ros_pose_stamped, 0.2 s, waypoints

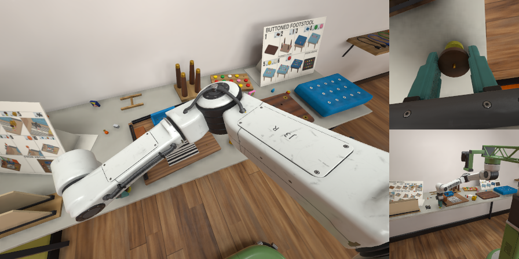R 673 384 39, 1 0 -100, -100 1 -1, 39. Base. Head -20 57. Camera 508 171 559, 51 -18 -84, -34 -94 0
pose: {position: {x: 0.6734, y: 0.3843, z: 0.0390}, orientation: {x: -0.703, y: 0.711, z: -0.001, w: 0.003}}
gripper: {position: 0.0388}
base: {forward: 0.0000, left: 0.0000, turn_left: 0.000}
head: {pan: -0.350, tilt: 1.002}

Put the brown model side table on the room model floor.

pose: {position: {x: 0.6766, y: 0.3479, z: 0.0794}, orientation: {x: -0.707, y: 0.708, z: -0.003, w: -0.001}}
gripper: {position: 0.0309}
base: {forward: -0.0002, left: -0.0007, turn_left: 0.000}
